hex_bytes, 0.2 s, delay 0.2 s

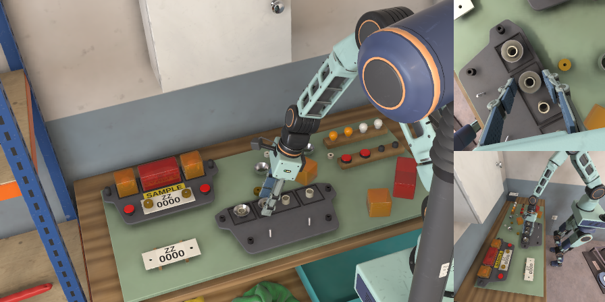R 16 1126 1120, -34 94 0, -4 -1 100, 55. Base. Camera 1187, -5 64 76, 100 8 0

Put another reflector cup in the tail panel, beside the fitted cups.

84D9D673E7AB771909938800800800
